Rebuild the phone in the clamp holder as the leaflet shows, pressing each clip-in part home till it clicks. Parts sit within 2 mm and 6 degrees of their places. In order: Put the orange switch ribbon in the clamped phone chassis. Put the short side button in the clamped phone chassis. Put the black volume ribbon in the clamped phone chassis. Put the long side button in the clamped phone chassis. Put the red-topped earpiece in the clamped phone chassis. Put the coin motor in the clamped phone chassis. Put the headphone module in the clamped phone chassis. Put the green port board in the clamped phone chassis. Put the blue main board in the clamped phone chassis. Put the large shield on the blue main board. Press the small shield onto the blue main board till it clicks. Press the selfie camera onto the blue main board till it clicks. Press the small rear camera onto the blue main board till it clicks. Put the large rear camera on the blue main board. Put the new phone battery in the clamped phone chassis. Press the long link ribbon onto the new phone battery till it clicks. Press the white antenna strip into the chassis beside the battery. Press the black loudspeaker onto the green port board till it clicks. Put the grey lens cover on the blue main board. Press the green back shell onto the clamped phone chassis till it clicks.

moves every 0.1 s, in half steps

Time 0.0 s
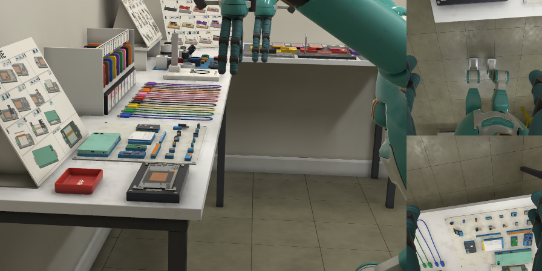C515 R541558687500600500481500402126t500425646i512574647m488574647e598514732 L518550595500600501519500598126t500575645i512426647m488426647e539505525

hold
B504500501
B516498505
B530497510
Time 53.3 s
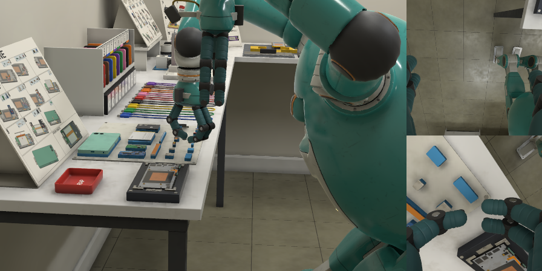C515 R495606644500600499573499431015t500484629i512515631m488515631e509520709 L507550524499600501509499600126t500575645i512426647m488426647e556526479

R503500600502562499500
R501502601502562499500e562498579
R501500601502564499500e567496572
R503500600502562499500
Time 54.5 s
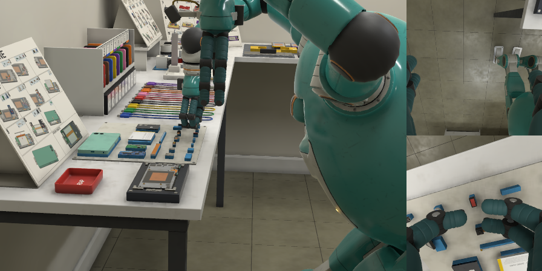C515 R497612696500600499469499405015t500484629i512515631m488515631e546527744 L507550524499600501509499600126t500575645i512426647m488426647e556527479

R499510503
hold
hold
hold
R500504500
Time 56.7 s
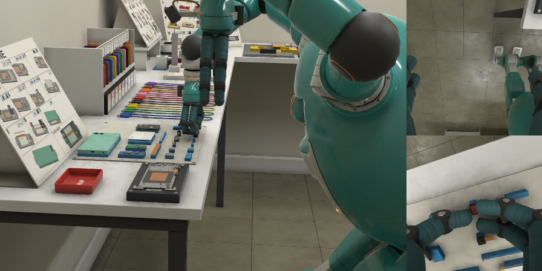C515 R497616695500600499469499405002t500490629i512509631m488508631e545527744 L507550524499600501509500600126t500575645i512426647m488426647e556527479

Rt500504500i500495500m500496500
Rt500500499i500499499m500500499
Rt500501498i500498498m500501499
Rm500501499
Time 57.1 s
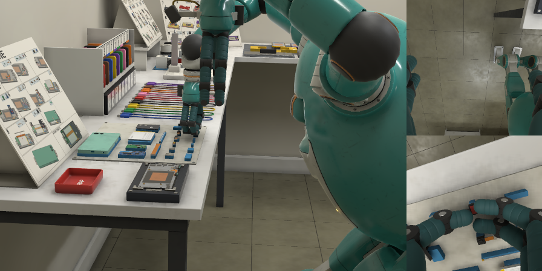C515 R497616695500600499469499405000t500490630i512508631m488506630e545527744 L507550524499600501509500600126t500575645i512426647m488426647e556527479

R500500500t500503499i500497499m500498500
hold
hold
R500494500
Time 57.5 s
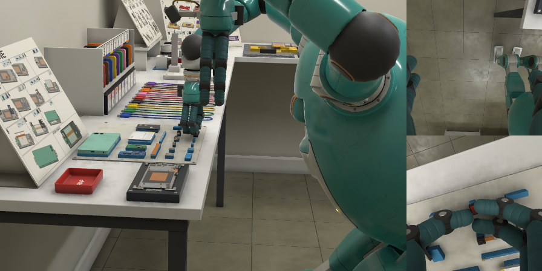C515 R497616695500600499469499405000t500490630i512508632m488504630e545527744 L507550524499600501509500600126t500575645i512426647m488426647e556527479

R500488500
R498482492
R498478481
R495472465
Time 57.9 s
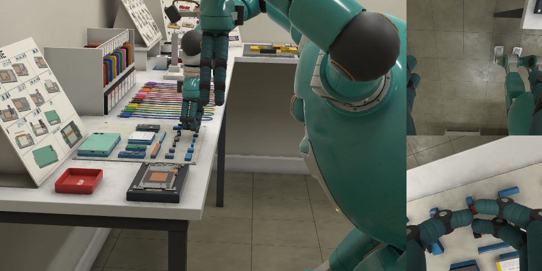C515 R497612694500600499469499405000t500490630i512508632m488504630e544526743 L507549524499600500509500600126t500575645i512426647m488426647e556527479

R491468447
R488474428
R487480416502502499500e437474455
R489490424e441468450
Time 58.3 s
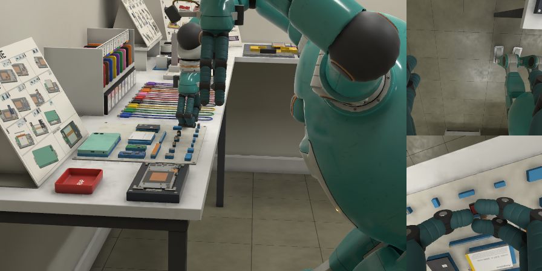C515 R494607679500600499468499405000t500490630i512508632m488504630e534522736 L507550524499600500509500600126t500575645i512426647m488426647e556527479

R490496441e453446438
R490500451e464414419
R490498450i500496498e470402399
R486496433499502503500e467410378
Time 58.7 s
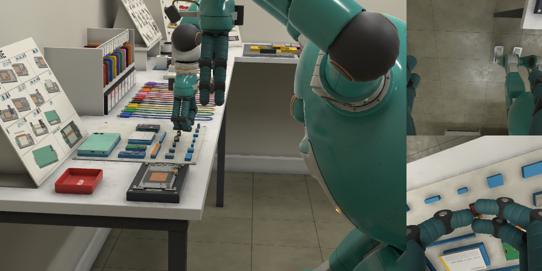C515 R492607668501600499468500405000t500490630i512508632m488504630e524506718 L507550524499600500509500600126t500575645i512426647m488426647e556527479

R482498415e466432370
R483500407500502500500e466456377
R485500407e472478389
R484498406e477488400
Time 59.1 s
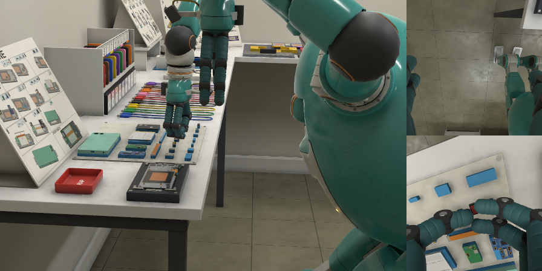C515 R489606647501600500467500406000t500490630i512508632m488504630e517495691 L507549524499600500509500600126t500575645i512426647m488426647e556527479

R484500406498500501500e482498409
R486500405e484504415
R487504411e486510423
R489510424e489514434
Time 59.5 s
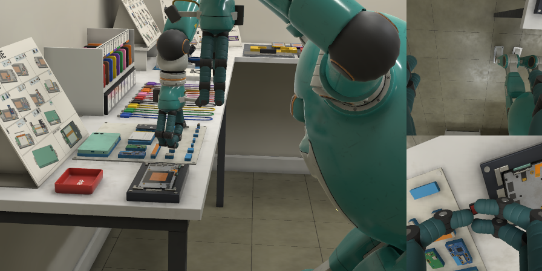C515 R485606627501600499466500406000t500490630i512508632m488504630e513496672 L507549524499600500509500600126t500575645i512426647m488426647e556526479

R493514442497502499500e491516449
R495516465
R497514479
R498512490
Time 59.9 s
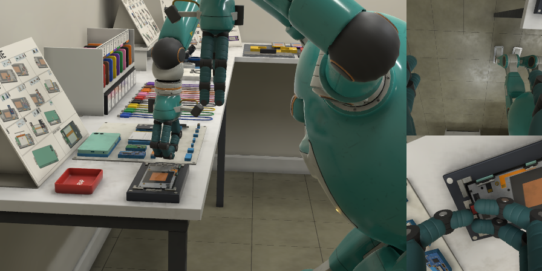C515 R484610617502600498465499406000t500490630i512508632m488504630e512499663 L507549524499600500509500600126t500575645i512426647m488426647e556527479

R499508498
hold
R501502502
hold
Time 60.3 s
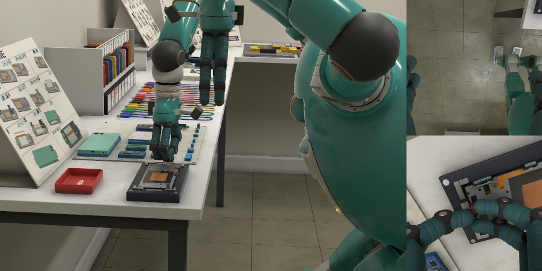C515 R484611617502600498465499406000t500490630i512508632m488504630e511500663 L507550524499600501509500600126t500575645i512426647m488426647e556527479

hold
R502502499t500502499i500495497
R504506498e505496487
R504508498500502500500
R503508496
